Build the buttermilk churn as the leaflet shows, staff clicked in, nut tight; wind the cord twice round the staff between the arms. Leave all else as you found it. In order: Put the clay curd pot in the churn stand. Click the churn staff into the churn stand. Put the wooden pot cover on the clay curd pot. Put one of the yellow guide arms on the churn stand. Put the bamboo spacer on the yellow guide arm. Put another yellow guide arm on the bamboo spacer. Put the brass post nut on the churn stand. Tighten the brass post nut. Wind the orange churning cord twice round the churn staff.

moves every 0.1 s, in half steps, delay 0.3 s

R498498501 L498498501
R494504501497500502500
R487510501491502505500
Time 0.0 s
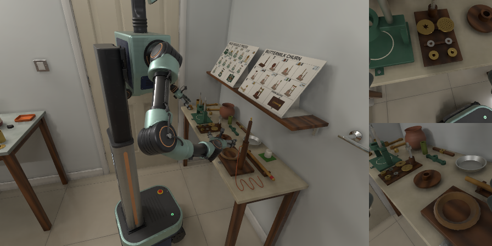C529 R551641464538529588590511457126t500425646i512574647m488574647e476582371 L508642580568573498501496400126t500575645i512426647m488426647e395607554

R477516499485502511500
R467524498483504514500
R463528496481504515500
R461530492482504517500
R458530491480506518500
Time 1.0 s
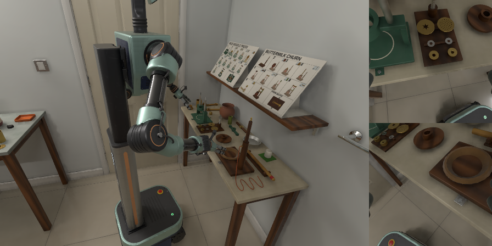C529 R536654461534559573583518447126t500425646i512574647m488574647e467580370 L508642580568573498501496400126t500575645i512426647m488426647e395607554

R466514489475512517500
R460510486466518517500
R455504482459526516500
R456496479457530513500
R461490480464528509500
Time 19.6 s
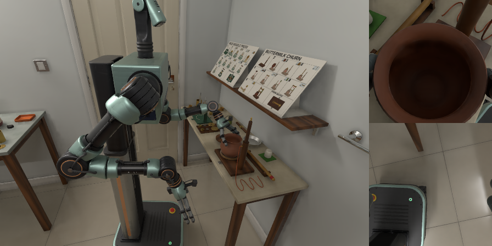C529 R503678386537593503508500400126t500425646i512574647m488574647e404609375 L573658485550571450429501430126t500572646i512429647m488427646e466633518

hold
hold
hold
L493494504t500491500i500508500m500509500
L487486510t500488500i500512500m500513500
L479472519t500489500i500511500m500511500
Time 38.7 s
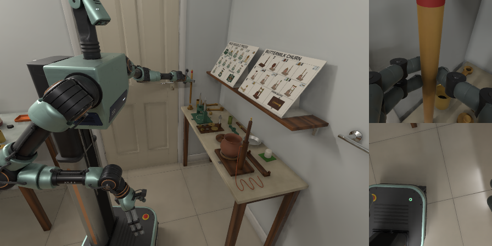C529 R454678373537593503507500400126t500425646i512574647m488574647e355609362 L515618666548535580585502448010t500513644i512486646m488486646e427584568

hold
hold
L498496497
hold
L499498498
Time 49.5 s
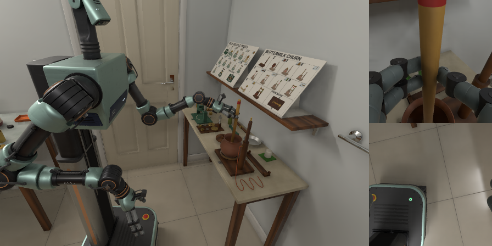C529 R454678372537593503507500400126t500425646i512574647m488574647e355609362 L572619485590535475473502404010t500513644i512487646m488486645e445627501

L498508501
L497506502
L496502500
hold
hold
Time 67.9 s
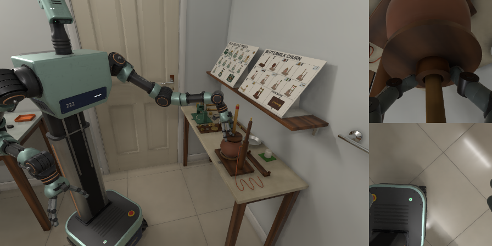C529 R378678380534593484457500410126t500425646i512574647m488574647e287609420 L571646486543588481551493586062t500529647i512421644m488479646e468601513

hold
hold
Lt500496499m500499500
L497498502t500499500m500501500
L490494503t500501500i500502500m500501500
L482488508t500501500i500504500
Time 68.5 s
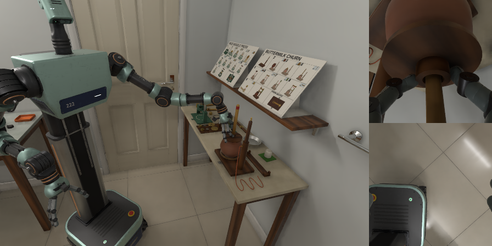C529 R378678380534593484457500410126t500425646i512574647m488574647e287609420 L571647486543588481551493586062t500529647i512421644m488479646e468601513

L467482514t500499500i500506500
L454476519500498500500t500499500i500506500
L439478523500494500500t500503499i500507501m500495500
L429484524499486498500t500509499i500509502m500486500
L416498527496476498500t500508499i500510502m500486500
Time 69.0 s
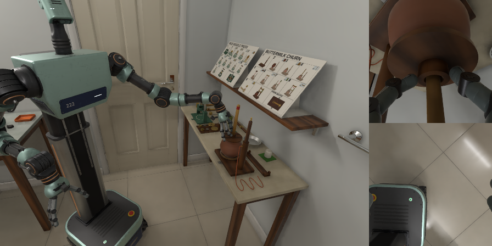C529 R378678380534593484457500410126t500425646i512574647m488574647e287609420 L566645488544588481550493586060t500530647i512427645m488479647e463605520

L406508528495466498500t500504499i500510501m500490500
L399516529494462497500i500509501
L395520530493458495500i500508500
L398520528492458493500i500508500
L404518525492462493500i500508500
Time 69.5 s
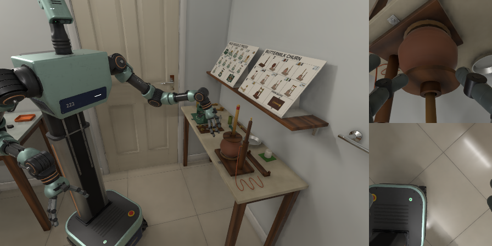C529 R378678380534593484457500410126t500425646i512574647m488574647e287609420 L545644495548587489531494595067t500537646i512440646m488466647e447612541

L428514520495472496500i500507500
L452510513496480498500i500507500
L478504506i500507500
Li500507500
Li500507500
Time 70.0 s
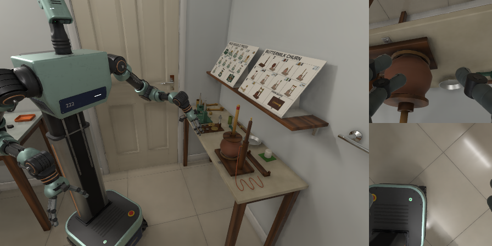C529 R378678380534593484457500410126t500425646i512574647m488574647e287609420 L522649502555584501500499600062t500537645i512452647m488465647e433609556

Li500507500
hold
hold
L500498500
L500500500
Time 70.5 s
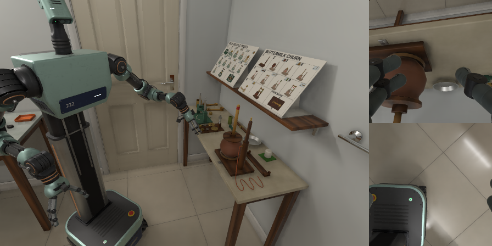C529 R378678380534593484457500410126t500425646i512574647m488574647e287609420 L521649502555583501497500600057t500537645i512462646m488465647e432609557

hold
hold
hold
B501502500
B501509500
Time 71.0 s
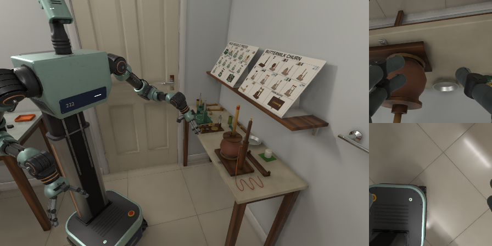C529 R378678380534593484457500410126t500425646i512574647m488574647e287609420 L521649502555584501497500600056t500537645i512463647m488465647e433609556

B502519500
B504529500
B505538499
B506546499
B506554500
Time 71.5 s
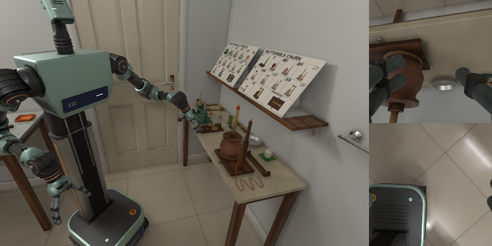C529 R382679385534593485457501410126t500425646i512574647m488574647e291609426 L525649507555583502497500600056t500537645i512463647m488465647e437609562

B507560500
B508564499
B509567499
B508569500
B508568500
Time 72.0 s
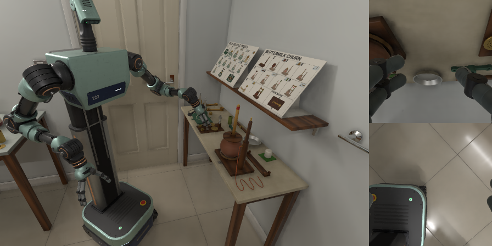C529 R400678409534593484457500410126t500425646i512574647m488574647e309609449 L543649531555583501498500600056t500537645i512463647m488465647e455609585

B508568499
B508566499
B508562500
L500498500 B507555500
B506549500
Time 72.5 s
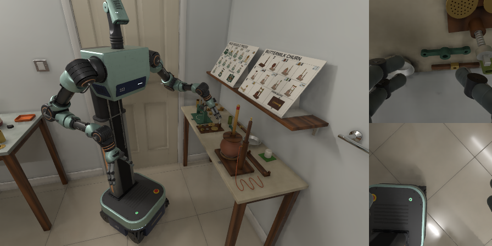C529 R422678438534593484457500410126t500425646i512574647m488574647e331609479 L566649560555583501498500600056t500537645i512463647m488465647e478609615

B505542499
B504533500
B503524500
B502513500
hold
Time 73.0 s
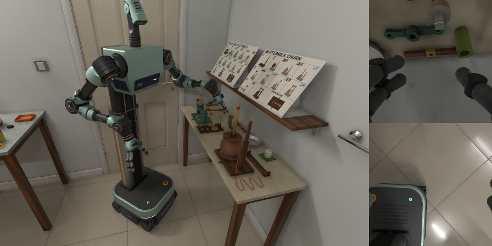C529 R438678458534593484457500410126t500425646i512574647m488574647e346609498 L581650579555584501498500600056t500537645i512463647m488465647e493609634

hold
hold
hold
hold
hold
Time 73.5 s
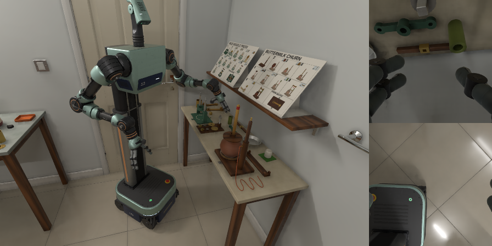C529 R439679460534593484457500410126t500425646i512574647m488574647e348609501 L583649581555583501498500600056t500537645i512463647m488465647e495609636

hold
hold
L498502513502496499500
L499512531503490501500
L500524557503482501500
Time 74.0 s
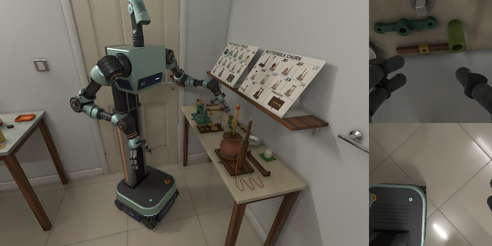C529 R439678460534593484457500410126t500425646i512574647m488574647e348609501 L583649582555584501498500600056t500537645i512463647m488465647e495609637

L503534579503476501500
L502542593504472500500
L503544599504470500500
L502542600503468498500
L502540600502468499500
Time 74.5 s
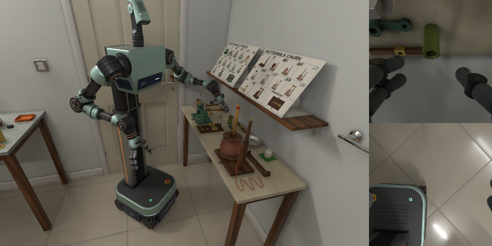C529 R439678460534593484457500410126t500425646i512574647m488574647e348609501 L584657598553584513481497598056t500537645i512463647m488465647e494602644

L501536598502470499500
L500534601499470498500
L497532605499470498500
L495528604497472499500
L492524599497474499500
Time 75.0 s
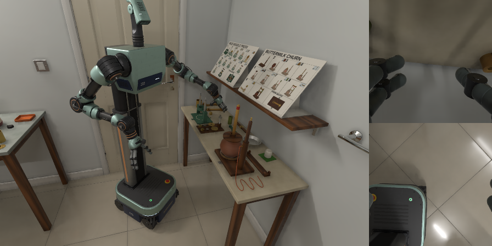C529 R439678460534593484457500410126t500425646i512574647m488574647e348609501 L584668626548583528454496589056t500537645i512463647m488465647e494592651

L490522593496474498500
L491516569496480498500
L492508543497488499500
L496502521498494501500
hold
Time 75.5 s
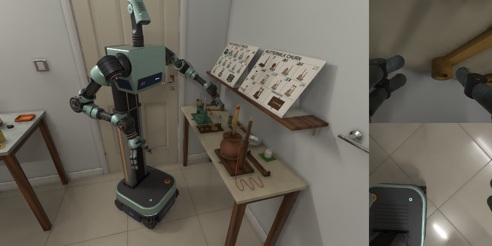C529 R439678461534593484457500410126t500425646i512574647m488574647e348609501 L583675651542583536434500575056t500537645i512463647m488465647e495584655

L499496498
hold
Lt500499500m500501500
L502502503t500496500i500503500m500504500
L509508508t500499500i500501500m500501500
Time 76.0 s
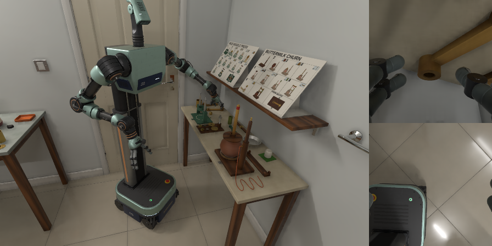C529 R439678460534593484457500410126t500425646i512574647m488574647e348609501 L582675654540584537432500574056t500537645i512463647m488465647e496583655

L520514519i500501500m500499500
L525520525
L526522526m500499500
L525520525
L523518521
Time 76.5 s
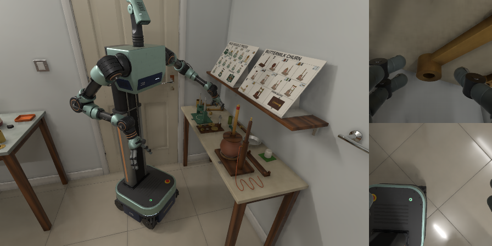C529 R439678460534593484457500410126t500425646i512574647m488574647e348609501 L586679658540584537432500574053t500536645i512465647m488465647e495591652

L520516519
L514510513
L508504507
L504500502
hold
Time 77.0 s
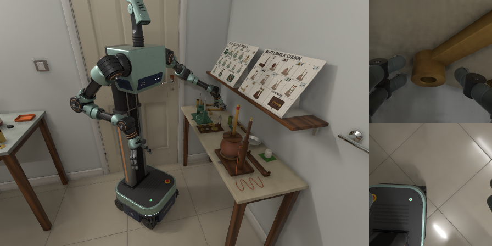C529 R439678460534593484457500410126t500425646i512574647m488574647e348609501 L592684663540584537432500574054t500536645i512465647m488465647e497599645

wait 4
L497496499
hold
hold
hold
Lt500492500i500508500m500509500
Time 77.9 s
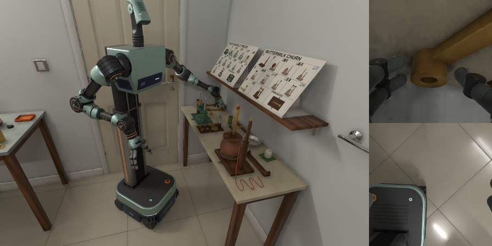C529 R439678460534593484457500410126t500425646i512574647m488574647e348609501 L592684664540584537432500574054t500536645i512465647m488465647e498599644

Lt500488500i500512500m500512500
Lt500488500i500512500m500512500
Lt500497499i500503499m500503499
Lt500489496i500508497m500509497
Lt500479492i500515495m500516494
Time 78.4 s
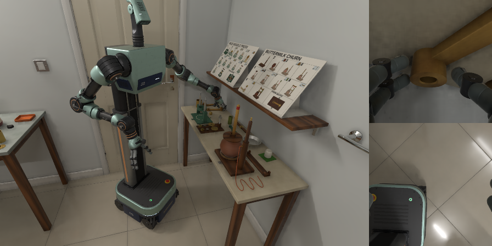C529 R439678460534593484457500410126t500425646i512574647m488574647e348609501 L592684664540584537432500574037t500527646i512473647m488473647e498599644

Lt500474489i500519494m500521493
hold
Li500519494m500521493
Lt500476490
hold
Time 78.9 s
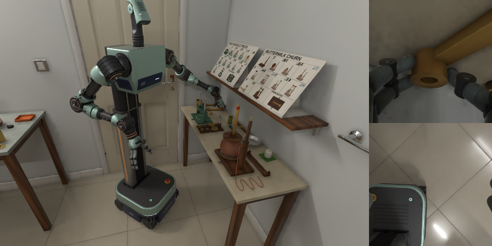C529 R439678460534593484457500410126t500425646i512574647m488574647e348609501 L592684664540584537432500574031t500524644i512476646m488476646e498600644

hold
L499490498
L499480494502502499500
L498464485505506497500
L497452470509510492500
L496446447512514489500
L495446430514516485500
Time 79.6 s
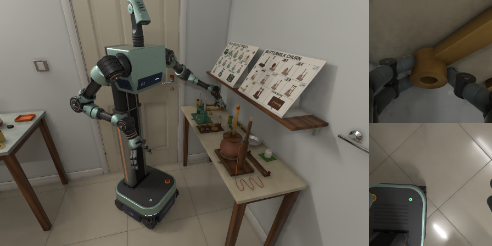C529 R439678460534593484457500410126t500425646i512574647m488574647e348609501 L592682663541583537433500574030t500524644i512476646m488476646e497597647

L494446416514516485500
L493448410514514488500
L494452409509510492500
L495452406504506495500
L496454403502502496500
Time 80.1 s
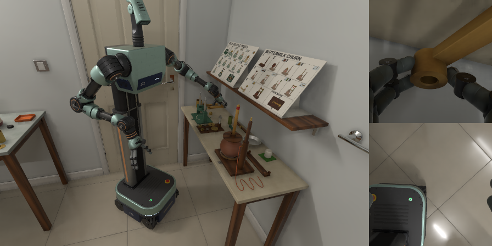C529 R439678460534593484457500410126t500425646i512574647m488574647e348609501 L592668646555573540443497582030t500524644i512476646m488476646e494590652

L497458401
L500462399499498503500
L503466400500500504500
L502470398500500504500
L497474398499500507500
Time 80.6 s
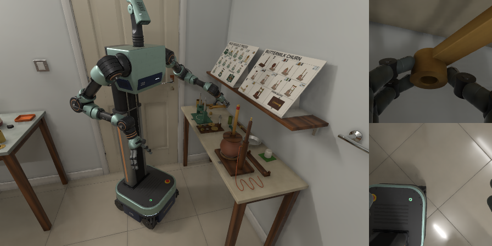C529 R439678460534593484457500410126t500425646i512574647m488574647e348609501 L591657621559570541446497584030t500524644i512476646m488476646e494605642

L486476398497498511500
L475480404495496512500
L462482413492494514500
L454486427490492515500
L460490449493492511500
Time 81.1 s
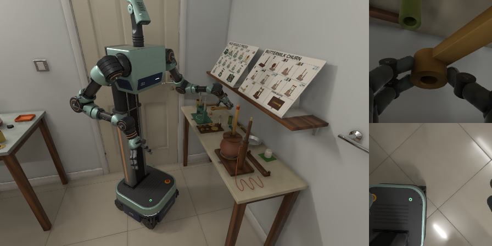C529 R439678460534593484457500410126t500425646i512574647m488574647e348609501 L590650595553575540446494584030t500524644i512476646m488476646e496623614

L473492469495494507500
L485496486
L494498497499500503500
hold
hold
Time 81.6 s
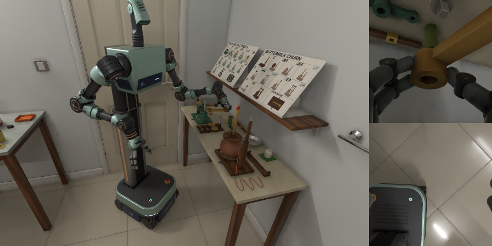C529 R439678460534593484457500410126t500425646i512574647m488574647e348609501 L581647580543582538441494581030t500524644i512476646m488476646e495627600

hold
hold
hold
hold
hold
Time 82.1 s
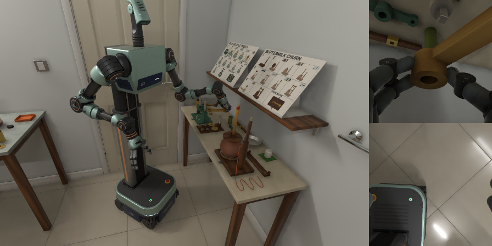C529 R439678460534593484457500410126t500425646i512574647m488574647e348609501 L581648580542582537442493581030t500524644i512476646m488476646e495627600

B499496500
B497486500
B493472500
B490459500
B488448499
B486441499
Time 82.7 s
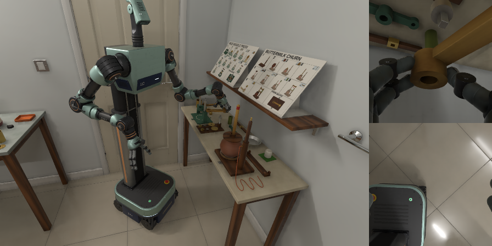C529 R436678457533593484457500410126t500425646i512574647m488574647e344609497 L578649577542583537442493581030t500524644i512476646m488476646e491627596

L496496498 B486442500
B487447500
B489454500
B492466500
B495479500
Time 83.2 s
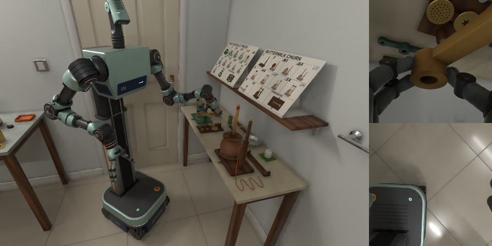C529 R414679434534593484457501410126t500425646i512574647m488574647e323609475 L555647553543582538442493581030t500524644i512476646m488476646e470627575

hold
hold
hold
hold
hold
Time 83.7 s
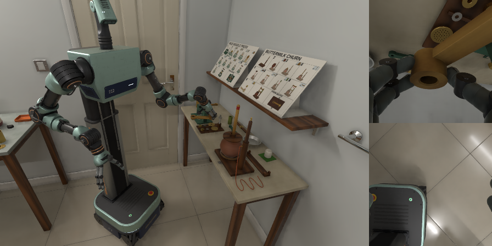C529 R407678427534593484457501410126t500425646i512574647m488574647e316609468 L548647546543582537442493581030t500524644i512476646m488476646e463627568

hold
hold
hold
hold
L505490493498504501500
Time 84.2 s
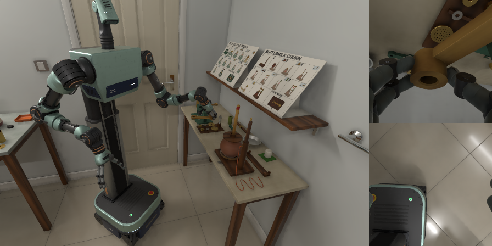C529 R407678427534593484457500410126t500425646i512574647m488574647e316609468 L548647546543582537442493581030t500524644i512476646m488476646e463627568

L511476480496510500500
L525458463493516499500
L536442450493524499500
L545430445493530499500
L547426446492530502500
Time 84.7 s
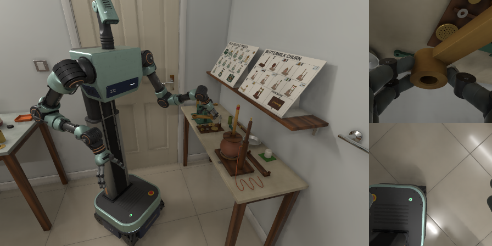C529 R407678427534593484457500410126t500425646i512574647m488574647e316609468 L552643542545583532447496585030t500524644i512476646m488476646e466626566

L547422446494530501500
L549418445494532501500
L547418446494534501500
L546418447496534500500
L542422444496532500500
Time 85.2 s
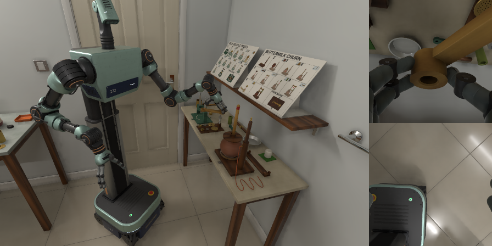C529 R407678427534593484457500410126t500425646i512574647m488574647e316609468 L565624527550585514473501596030t500524644i512476646m488476646e481618556

L540422441496532500500
L537422435496534500500
L531426432497534499500
L527430425496534498500
L521436419496534498500
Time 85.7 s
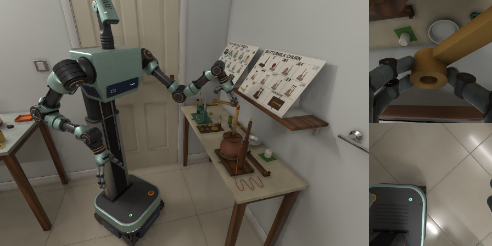C529 R407678427534593484457500410126t500425646i512574647m488574647e316609468 L577604511550586495503504600030t500524644i512476646m488476646e495604544

L515442409498534497500
L509454406500534496500
L500468403500532496500
L496476399502532495500
L490488400503530494500
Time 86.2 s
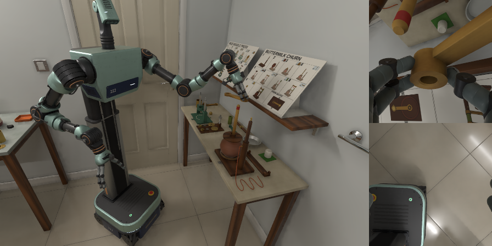C529 R407678427534593484457500410126t500425646i512574647m488574647e316609468 L583588488547585478534505594030t500524644i512476646m488476646e500589528

L487496408503526494500
L489500432502518496500
L492500458502512496500
L495500482
hold
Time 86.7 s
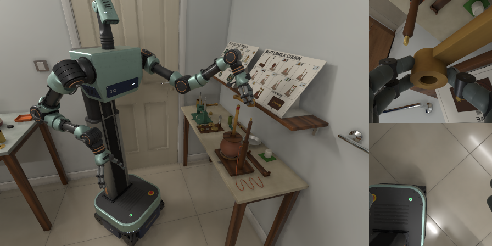C529 R407678427534593484457500410126t500425646i512574647m488574647e316609468 L581586463544584469556501583030t500524644i512476646m488476646e498581515

hold
hold
hold
hold
L498500497501500502500
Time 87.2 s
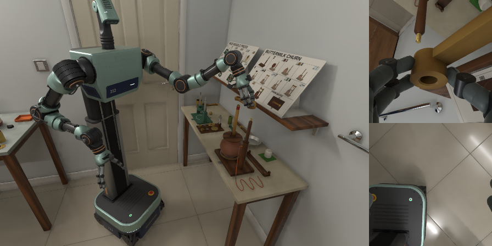C529 R407678427534593484457500410126t500425646i512574647m488574647e316609468 L580586460544584468558500581030t500524644i512476646m488476646e497580514

L500502491502500503500
L501506481504500507500
L502510476505498509500
L501516477505498509500
L500518484503500505500
L499520494
L499522498499500503500
